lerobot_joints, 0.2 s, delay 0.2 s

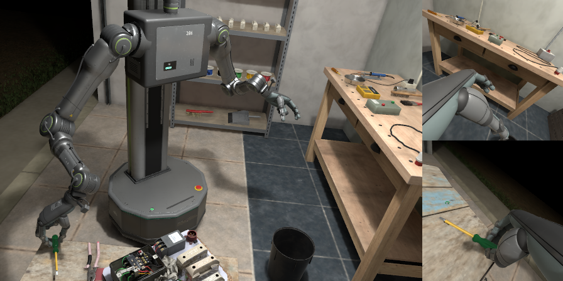R joints -7 39 92 -1 -93 109, 372 -692 36, 7 -8 -99, -30 -95 6, 15, tips 18 40 148, 28 72 149, 7 73 149, -11 49 68, -26 48 61. L joints -13 33 141 -8 -85 119, 475 468 287, 78 -15 -61, -11 -99 11, 95, tips 18 2 150, 28 -109 149, 8 -112 149, -12 -47 79, -26 -46 71. Torso joints 617. Camera 1314 -893 1015, -61 60 -51, 65 75 10
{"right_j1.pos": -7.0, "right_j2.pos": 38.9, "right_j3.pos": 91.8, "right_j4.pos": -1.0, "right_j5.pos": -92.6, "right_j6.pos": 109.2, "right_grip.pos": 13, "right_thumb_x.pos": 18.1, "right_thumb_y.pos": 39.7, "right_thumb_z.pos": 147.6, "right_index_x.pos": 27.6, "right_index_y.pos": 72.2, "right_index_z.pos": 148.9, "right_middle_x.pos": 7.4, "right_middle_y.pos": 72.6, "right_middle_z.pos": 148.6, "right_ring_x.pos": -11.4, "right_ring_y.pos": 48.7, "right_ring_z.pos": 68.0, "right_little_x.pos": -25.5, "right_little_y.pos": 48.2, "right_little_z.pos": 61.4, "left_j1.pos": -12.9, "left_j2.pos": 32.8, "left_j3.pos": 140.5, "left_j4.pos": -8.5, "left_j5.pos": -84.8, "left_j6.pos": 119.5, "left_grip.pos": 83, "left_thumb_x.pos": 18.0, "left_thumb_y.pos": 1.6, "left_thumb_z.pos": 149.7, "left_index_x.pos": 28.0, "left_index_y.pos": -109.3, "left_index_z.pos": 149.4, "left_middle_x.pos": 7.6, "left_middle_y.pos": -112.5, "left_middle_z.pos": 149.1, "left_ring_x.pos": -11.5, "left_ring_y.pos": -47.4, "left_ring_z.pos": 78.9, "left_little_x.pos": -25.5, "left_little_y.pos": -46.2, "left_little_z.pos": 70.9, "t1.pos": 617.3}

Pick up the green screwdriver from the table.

{"right_j1.pos": -9.1, "right_j2.pos": 35.9, "right_j3.pos": 99.9, "right_j4.pos": -22.3, "right_j5.pos": -95.5, "right_j6.pos": 100.5, "right_grip.pos": 0, "right_thumb_x.pos": 20.1, "right_thumb_y.pos": 61.6, "right_thumb_z.pos": 139.7, "right_index_x.pos": 26.7, "right_index_y.pos": 61.2, "right_index_z.pos": 144.9, "right_middle_x.pos": 7.3, "right_middle_y.pos": 62.6, "right_middle_z.pos": 144.5, "right_ring_x.pos": -12.4, "right_ring_y.pos": 50.7, "right_ring_z.pos": 67.0, "right_little_x.pos": -25.5, "right_little_y.pos": 49.2, "right_little_z.pos": 60.4, "left_j1.pos": -12.9, "left_j2.pos": 32.8, "left_j3.pos": 140.5, "left_j4.pos": -8.5, "left_j5.pos": -84.8, "left_j6.pos": 119.5, "left_grip.pos": 62, "left_thumb_x.pos": 18.1, "left_thumb_y.pos": -6.9, "left_thumb_z.pos": 148.3, "left_index_x.pos": 28.0, "left_index_y.pos": -91.5, "left_index_z.pos": 149.3, "left_middle_x.pos": 7.6, "left_middle_y.pos": -94.4, "left_middle_z.pos": 149.1, "left_ring_x.pos": -11.5, "left_ring_y.pos": -47.5, "left_ring_z.pos": 78.7, "left_little_x.pos": -25.4, "left_little_y.pos": -46.1, "left_little_z.pos": 70.9, "t1.pos": 617.3}
